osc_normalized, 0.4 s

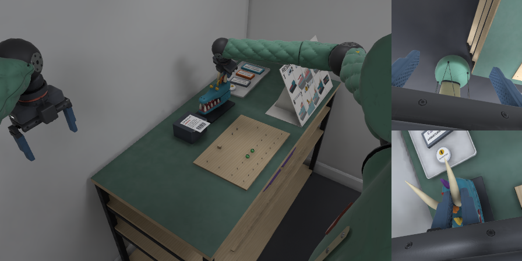R 857 -812 191, 14 -47 -87, -96 15 -23, 14. L 783 115 498, 0 0 -100, 0 -100 0, 110. Base. Camera 153 374 1007, 46 -61 -65, -81 -58 -4

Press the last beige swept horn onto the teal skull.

[-0.005, 0.006, -0.041, 0.000, 0.000, 0.000, 1.00, -0.002, 0.001, 0.001, 0.000, 0.000, 0.000, -1.00, 0.000, 0.000, 0.000]
